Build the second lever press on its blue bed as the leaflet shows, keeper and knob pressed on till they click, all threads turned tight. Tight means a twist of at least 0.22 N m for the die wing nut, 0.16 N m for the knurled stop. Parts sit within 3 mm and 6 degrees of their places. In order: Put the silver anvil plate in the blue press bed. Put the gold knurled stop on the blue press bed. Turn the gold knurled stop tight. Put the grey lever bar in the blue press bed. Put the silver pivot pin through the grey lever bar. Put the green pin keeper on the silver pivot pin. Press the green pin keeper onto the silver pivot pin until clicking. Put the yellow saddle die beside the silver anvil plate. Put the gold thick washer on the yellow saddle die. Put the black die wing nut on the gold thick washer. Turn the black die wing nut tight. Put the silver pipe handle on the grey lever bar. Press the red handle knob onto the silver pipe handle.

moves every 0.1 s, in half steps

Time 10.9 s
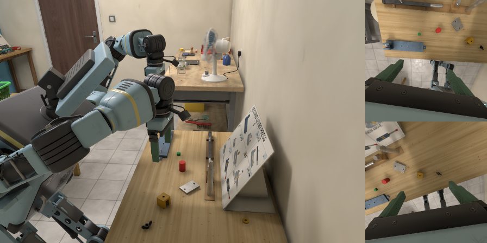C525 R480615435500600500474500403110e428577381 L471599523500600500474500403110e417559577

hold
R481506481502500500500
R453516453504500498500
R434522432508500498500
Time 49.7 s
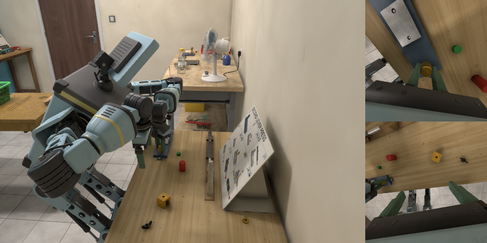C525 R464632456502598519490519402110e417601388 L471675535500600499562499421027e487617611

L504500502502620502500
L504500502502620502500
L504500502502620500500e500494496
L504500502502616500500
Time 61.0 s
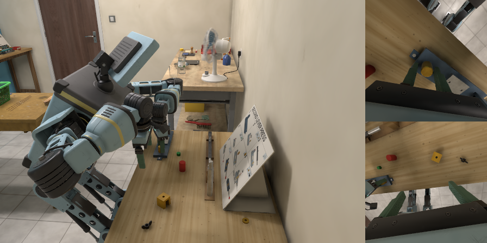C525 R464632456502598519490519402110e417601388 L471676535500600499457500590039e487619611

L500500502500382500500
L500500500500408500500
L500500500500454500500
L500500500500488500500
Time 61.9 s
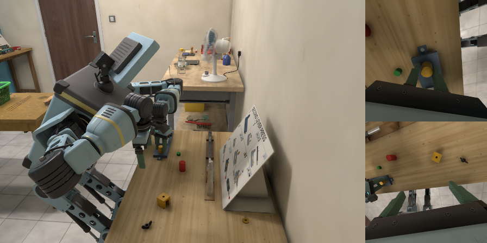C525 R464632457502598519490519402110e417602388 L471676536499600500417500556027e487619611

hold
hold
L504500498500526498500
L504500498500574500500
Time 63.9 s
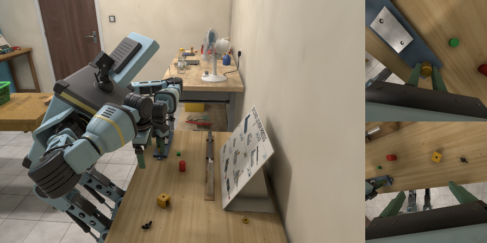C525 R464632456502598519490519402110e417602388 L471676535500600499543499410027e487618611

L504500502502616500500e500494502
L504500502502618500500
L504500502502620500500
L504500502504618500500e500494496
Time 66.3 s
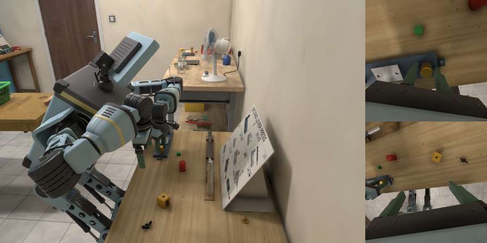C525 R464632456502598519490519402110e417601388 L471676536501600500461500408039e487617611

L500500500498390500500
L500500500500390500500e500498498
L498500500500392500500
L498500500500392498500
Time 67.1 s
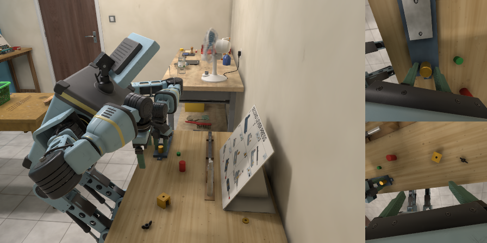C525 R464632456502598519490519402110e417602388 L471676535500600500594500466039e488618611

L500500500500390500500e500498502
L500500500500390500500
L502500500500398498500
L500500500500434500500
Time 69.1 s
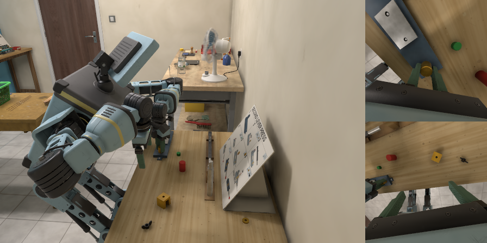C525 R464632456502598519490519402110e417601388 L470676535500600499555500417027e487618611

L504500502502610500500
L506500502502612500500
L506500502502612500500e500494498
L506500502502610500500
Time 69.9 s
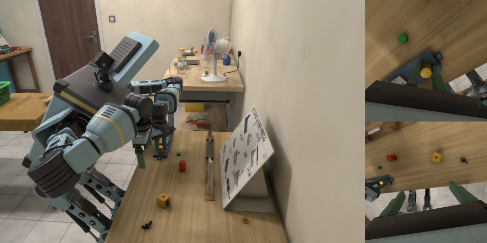C525 R464632456502598519490519402110e417601388 L471676535500600499414499450028e487617611

L502500504502568500500
hold
hold
hold
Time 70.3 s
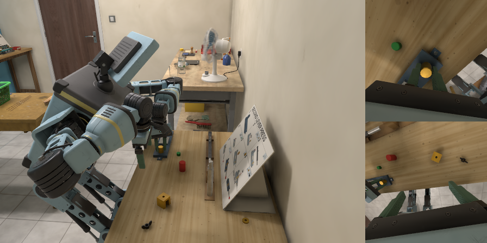C525 R464632456502598519490519402110e417601388 L471676535499600499405499468028e487617611

R535514537508520504460 L502500502502502498511
R570528572514542508460 L502496502
R584536588516550512460 L502470502
R582536588518550511460 L502438506498496500500
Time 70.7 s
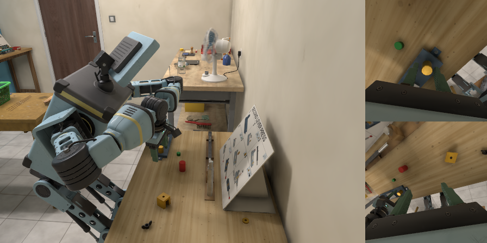C525 R478638471502596528462526411067e429600393 L471672536500600500405500468039e487616611

R580536588518550513460e577496546 L501418530496476500500e485450542
R582536588518550513473e575496552 L504416558492454502500e470450577
R583534590518550515500e571504552 L506420582490442504500
R582534588520550517500e570510556 L509430594490438504500
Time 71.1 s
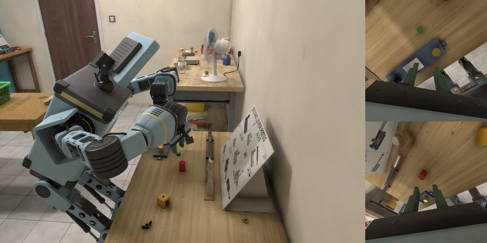C525 R495646490503592539430530435033e445600404 L472654549500600493422496438039e481606626

R580536586520548517500e566516558 L509438600492438506500
R580538586521546519500e564522562 L509440602490438508500
R578538588519546521500e562526568 L507444604490438508500
R580538588519546523500e558526574 L509446606492438510500
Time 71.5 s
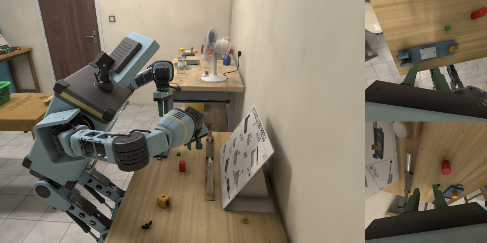C525 R511654508504586550408523467033e460604418 L474641572499599486458487410039e464604651

R578540588521546523500e554530577 L509446604492440510500
R576542588521544523500 L509450598492444510500
R570544586519542525500 L506470562494464508500
R562544578517538524500 L503492522498486504500
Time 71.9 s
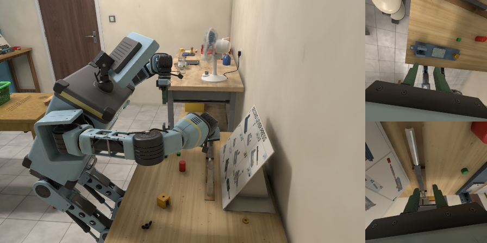C525 R527662527505580560400507499033e470612435 L475633588498598480490480403039e446606664

R542542561514528518500
R521536541508516510500
R509518522
R502506508 L500500500
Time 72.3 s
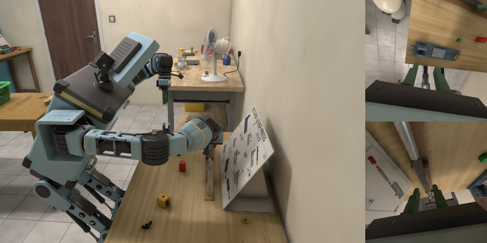C525 R531669535506577564400500510033e474618445 L476633588498598480491480402039e446606664

hold
hold
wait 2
R502512512
R503524524502500500500
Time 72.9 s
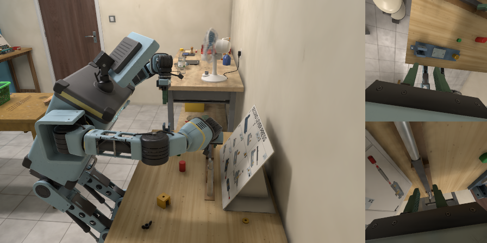C525 R531669535506577564400500510033e474618445 L476633588498598480491480402039e446606664

R503530528
R503526524
R503526522
R503524520
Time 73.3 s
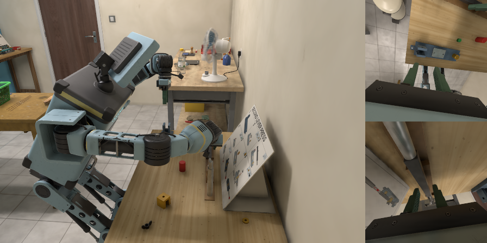C525 R532675540506576564400500509033e475622451 L476633588498598481491480402039e446606664

R500516514
hold
hold
hold
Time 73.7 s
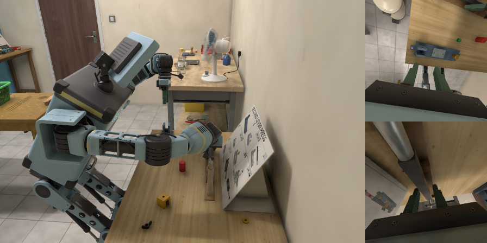C525 R532677543506576564400500510033e475624452 L476633588498598480491480402039e446606664

R500500500500500500475
hold
hold
hold
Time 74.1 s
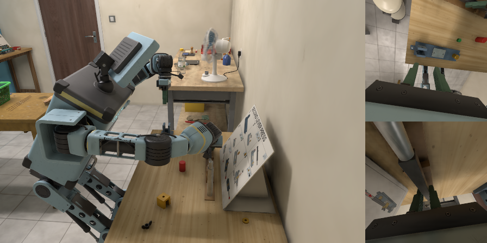C525 R532677543506576564400500510016e475624452 L476633588498598480491480402039e446606664

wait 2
R496486500
R490464502
R468442505
R434434508e491440458
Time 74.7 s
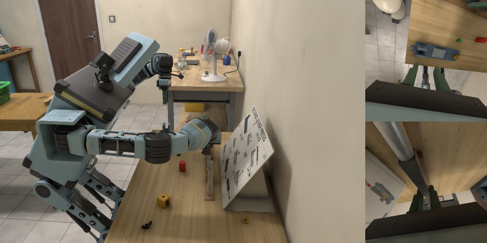C525 R529672543506577564400500510016e475619450 L476633588498598480491480402039e446606664

R410440508e487432454
R400446511502500500500
R396452513
R396454513
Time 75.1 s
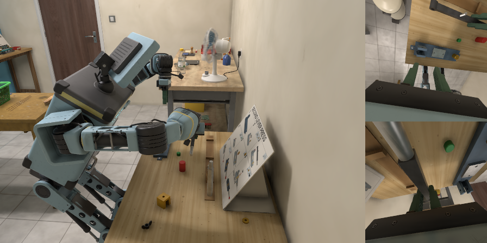C525 R511662545507577564401500511016e472605441 L476633588498598480491480402039e446606664

R396458513
R394462513e478430493
R394470513e478430507
R390478515e476428513
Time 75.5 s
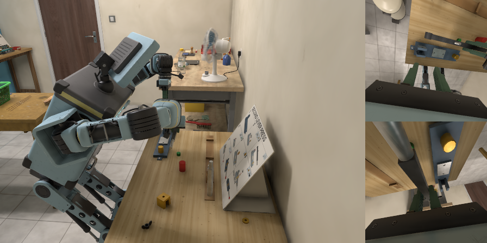C525 R486654548507577564401500511016e467590440 L476633588498598480491480402039e446606664

R406494511e481444521
R438514508e491468522
R470528503e500492518
R488528500e506506510
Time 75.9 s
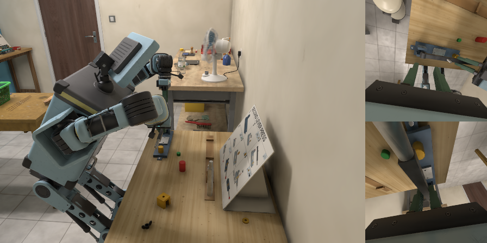C525 R472656550507577564401500510016e465581444 L476633588498598480491480402039e446606664

R498518500e504504506
R500506500
hold
R500496498
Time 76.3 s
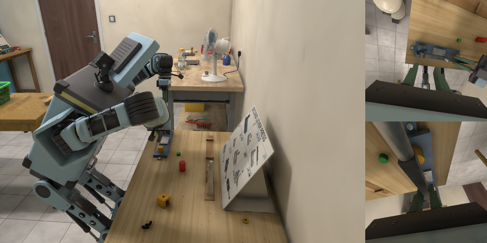C525 R471659550506577563401500510016e465582446 L476633588498598480491480402039e446606664

hold
R500500498502500500500
R500504500
R500508500
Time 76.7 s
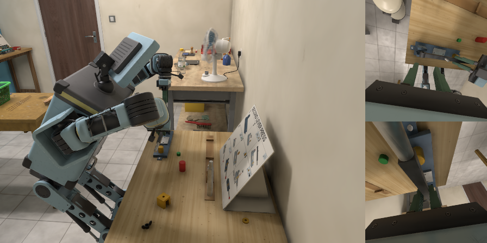C525 R471660549506577564401500510016e466582445 L476633588498598480491480402039e446606664

R500508498
R500508498502500500500
R500506498
R500504498
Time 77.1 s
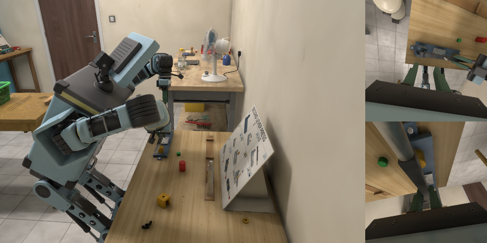C525 R471662549506577564401500510016e466584446 L476633588498598480491480402039e446606664

R500504500
R498510500
R498518498
R498526498e506510512
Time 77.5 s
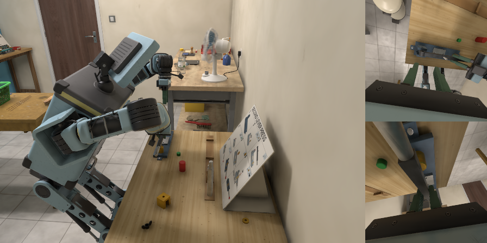C525 R471665549507575566401500510015e468587445 L476633588498598480491480402039e446606664

R498530498
R498528498
R498520498
R498518498
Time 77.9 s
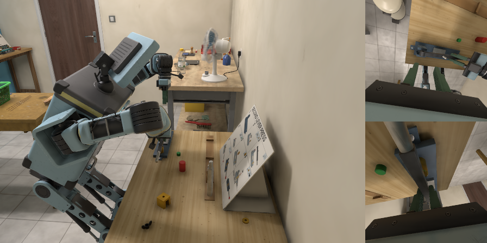C525 R471668549507575565401500510015e469590446 L476633588498598480491480402039e446606664

hold
hold
R498512498496500502500
R498504498492500502500
R498498498490500502500
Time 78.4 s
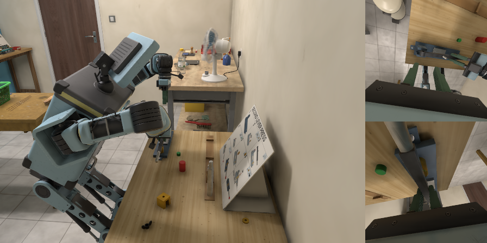C525 R471668549507576564401500510016e469589446 L476633588498598480491480402039e446606664

R498490500490500502500e491464526
R498482500490500500500e491468518
R500480500490500500500e492478510
R500480500494498500500e496494500
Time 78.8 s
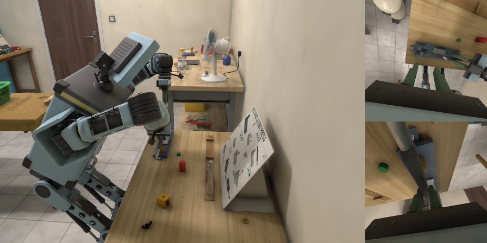C525 R471667549506580559401500510016e467583450 L476633588498598480491480402039e446606664

R500478500496500500500e500504492
R500478500496500500500e498498496
R502480500498500500500
R500488500500500500500
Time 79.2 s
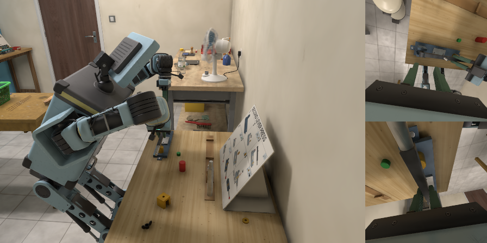C525 R471663549505583555400500510016e467583449 L476633588498598480491480402039e446606664

R500498498500500500500
R500506498
R500508500
R498514500
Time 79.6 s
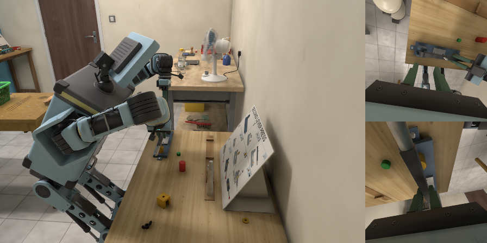C525 R471664549505584555400500510016e467583450 L476633588498598480491480402039e446606664

R498520500
R498524500
R500522500
R500516498e502504508
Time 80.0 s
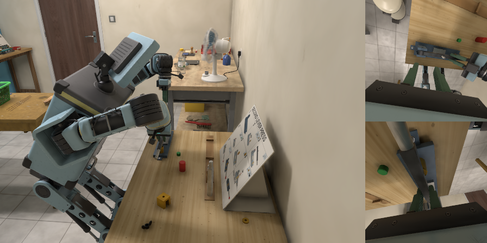C525 R471669549505584555400500510016e469586451 L476633588498598480491480402039e446606664

R500512498
hold
L500500500
hold
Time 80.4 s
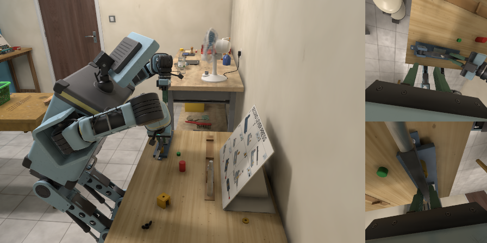C525 R471671549505584554400500510016e469585453 L476633588498598480491480402039e446606664

hold
hold
R500502496
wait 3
R500506498502500500517
hold
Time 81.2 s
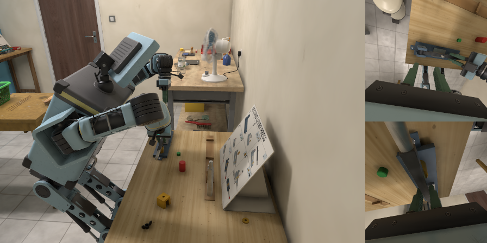C525 R471671549505584554400500510024e469586452 L476633588498598480491480402039e446606664

hold
hold
R500486490
R497460474
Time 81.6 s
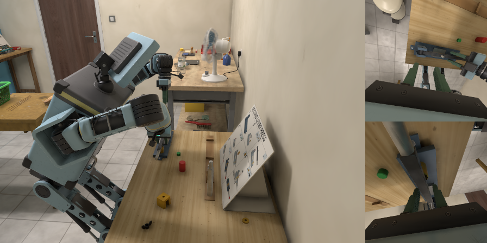C525 R471670548505584555400500510033e468586451 L476633588498598480491480402039e446606664

R509442458498508500506
R531442451496520500500e472478443
R556452440494534500500e476498435
R576464422494550498500e476510431
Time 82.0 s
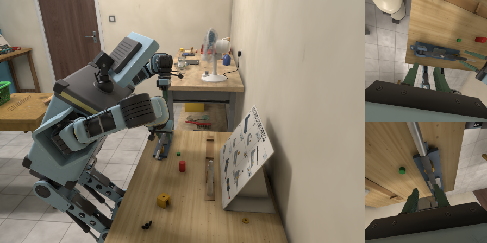C525 R477659538513585551403500524039e463582438 L476633588498598480491480402039e446606664

R583474406496560496500e474518429
R581480398498564494500e470514433
R577486392502564492500e464508437
R573486390504562490500e464520433
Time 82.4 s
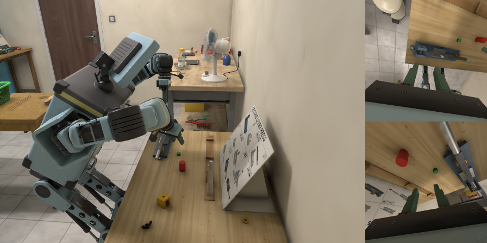C525 R492654519534585541420504559039e456584423 L476633588498598480491480402039e446606664

R569490386506562488500e466534433
R565496386510560486500e466536443
R567502388512560484500e467532447
R569510390514558484500e473536457
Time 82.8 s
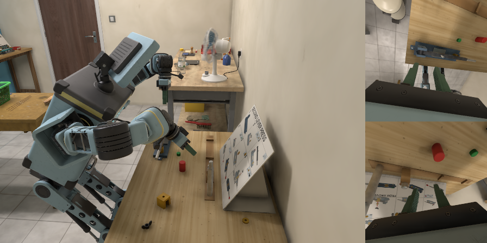C525 R509653492559577523460504591039e449592410 L476633588498598480491480402039e446606664

R566520416514548484500e489536474
R553530457508530490500
R536526487504514494500
R514512500
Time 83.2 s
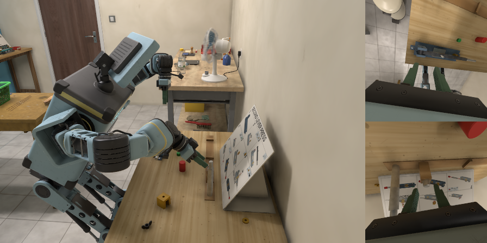C525 R521658481569571512484499599039e449598407 L476633588498598480491480402039e446606664

R502502500
hold
hold
R514510506
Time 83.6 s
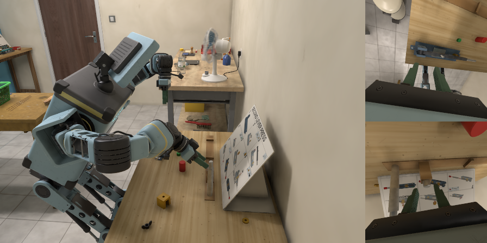C525 R521658480570571512484499599039e449599407 L476633588498598480491480402039e446606664

R528522509
R532528509
R526524505
R514514502
